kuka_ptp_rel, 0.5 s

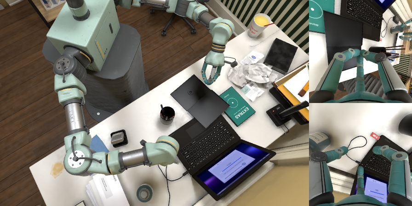R joints 100 61 -96 92 -123 114 122, 500 -406 149, 0 0 -100, 62 78 0, 68, tips 0 -42 144, 36 21 144, -36 21 144. L joints 75 21 -58 75 -112 89 -62, 610 -9 174, 8 -68 -73, 9 -72 69, 0, tips 0 6 146, 7 -5 147, -7 -5 146. Torso joints 254. Base. Camera 490 -482 1065, -10 31 -95, 95 30 -1

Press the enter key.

END
